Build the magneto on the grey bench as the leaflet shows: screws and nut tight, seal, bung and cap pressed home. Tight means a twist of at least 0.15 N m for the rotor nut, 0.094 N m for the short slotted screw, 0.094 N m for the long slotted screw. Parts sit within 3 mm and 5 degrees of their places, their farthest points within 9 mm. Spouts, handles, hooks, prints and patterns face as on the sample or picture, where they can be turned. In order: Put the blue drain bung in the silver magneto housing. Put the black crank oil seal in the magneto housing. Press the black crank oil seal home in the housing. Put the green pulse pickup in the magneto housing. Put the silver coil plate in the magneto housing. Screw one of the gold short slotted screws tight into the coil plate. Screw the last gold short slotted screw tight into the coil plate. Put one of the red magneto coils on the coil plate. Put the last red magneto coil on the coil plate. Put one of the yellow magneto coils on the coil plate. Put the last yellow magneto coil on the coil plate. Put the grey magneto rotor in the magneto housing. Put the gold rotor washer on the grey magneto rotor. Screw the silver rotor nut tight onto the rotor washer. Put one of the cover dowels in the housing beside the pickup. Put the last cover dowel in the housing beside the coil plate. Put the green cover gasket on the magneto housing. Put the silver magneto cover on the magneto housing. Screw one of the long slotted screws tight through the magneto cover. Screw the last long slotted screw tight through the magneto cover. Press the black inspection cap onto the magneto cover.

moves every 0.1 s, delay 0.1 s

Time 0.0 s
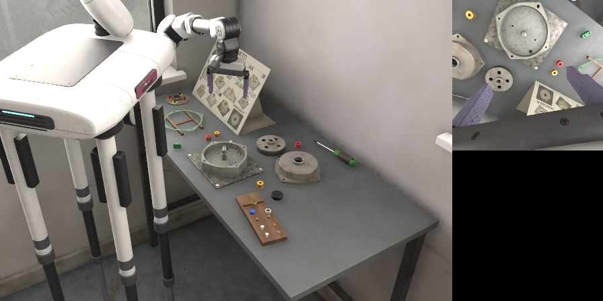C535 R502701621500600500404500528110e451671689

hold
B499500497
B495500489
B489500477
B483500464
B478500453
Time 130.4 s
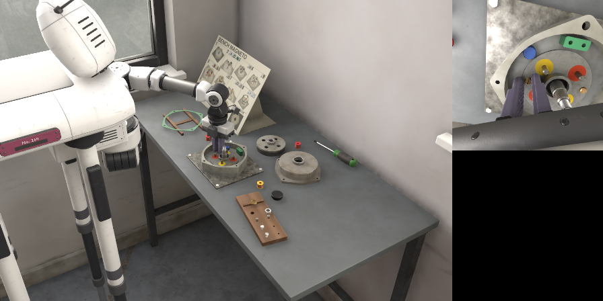C535 R493758618500600501588501452013e407696642

R500500500500441500500e500488497
R500500501500441500500
R500500500500441500500
R500500500500441500500
R500500500500444500500
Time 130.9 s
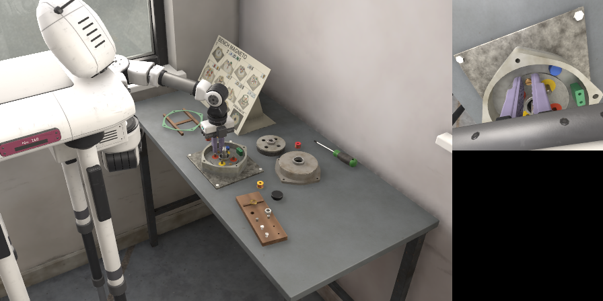C535 R493758618500600501586499552013e406688640

R500500500499462500500
R500499500500483500500
R500500500500495500500
R500500500
hold
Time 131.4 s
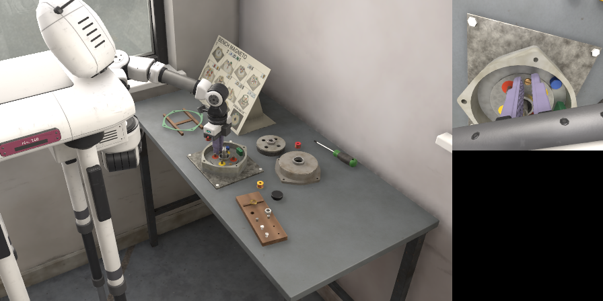C535 R493758618500600501554500584013e407683638

R500500500500501500487
R500500500
hold
hold
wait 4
R500500500500523500500e498511504
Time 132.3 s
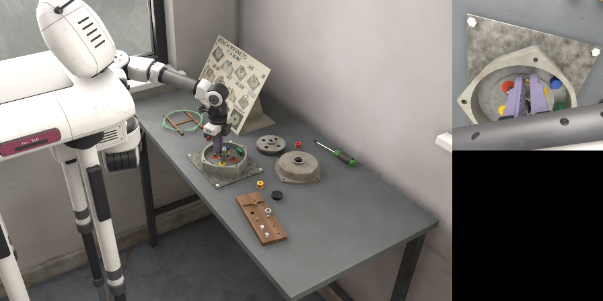C535 R493758618500600501555500584009e407683638

R500500500500546500500
R500500500500558500500
R500500500500559500500
R500500499500559500500
R499500499500559500500
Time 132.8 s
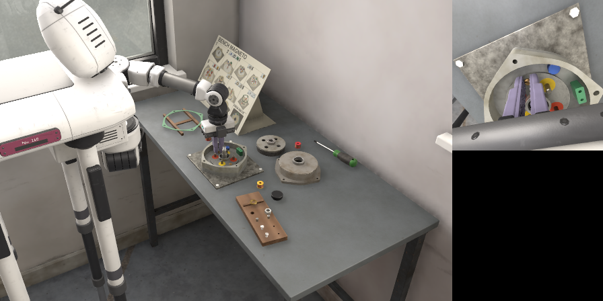C535 R493758618500600501596500527009e406690640

R499500499500559500500e500518504
R499500499500559501500
R498500499500559501500
R498500499500559501500
R498500499500559501500
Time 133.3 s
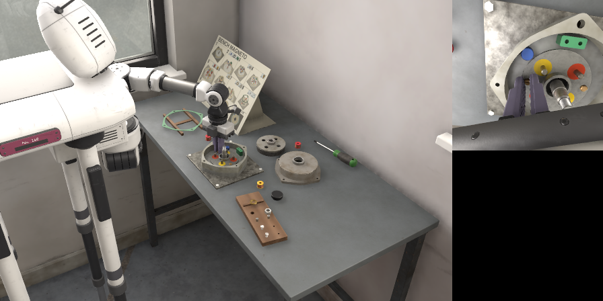C535 R493758618501600501572500430009e406698642

R498500499500559501500
R497500500500559501500
R497500500500559501500
R497501500500559501500
R498501501501559501500e501514502
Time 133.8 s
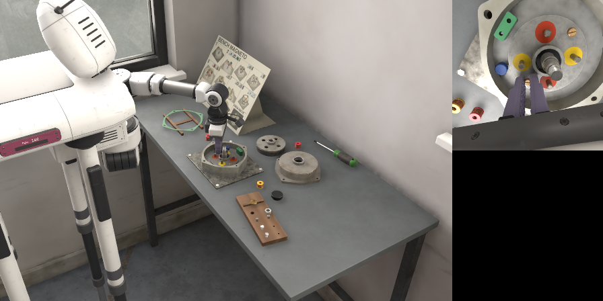C535 R493758618501600500476501403009e406704643

R498501501501559501500
R498501501501559501500
R498501501501559501500
R498501502501559501500
R499501502501559501500
